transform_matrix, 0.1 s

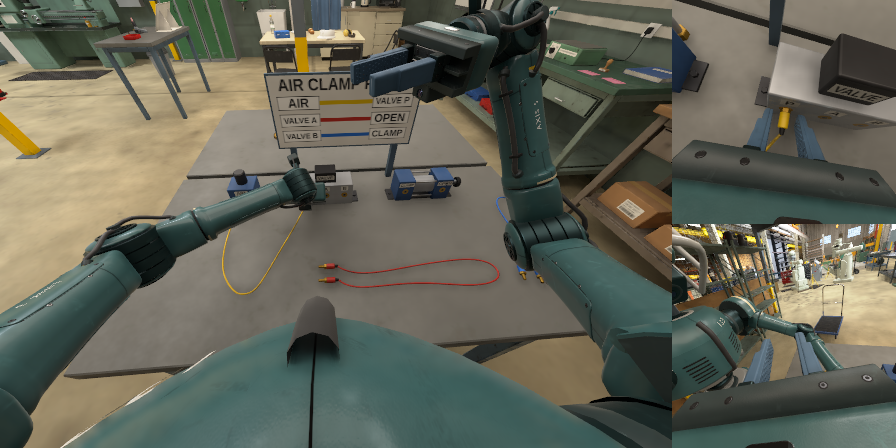R 395 -65 1297, -37 92 -11, 93 38 3, 32. L 635 45 909, 65 -1 -76, 0 -100 1, 32. Base. Head -4 48. Camera 108 -6 1374, 67 -5 -74, -7 -100 0
right matrix: -0.067 0.926 -0.371 0.395 0.090 0.376 0.922 -0.065 0.994 0.028 -0.109 1.297; gripper: 0.032
left matrix: 0.759 0.004 0.651 0.635 0.011 -1.000 -0.008 0.045 0.651 0.013 -0.759 0.909; gripper: 0.032
base: 0.000 0.000 0.000
head: -0.071 0.839

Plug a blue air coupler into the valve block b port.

right matrix: -0.071 0.924 -0.375 0.395 0.094 0.380 0.920 -0.067 0.993 0.030 -0.114 1.295
left matrix: 0.759 0.004 0.651 0.634 0.011 -1.000 -0.007 0.045 0.651 0.013 -0.759 0.911
head: -0.069 0.837
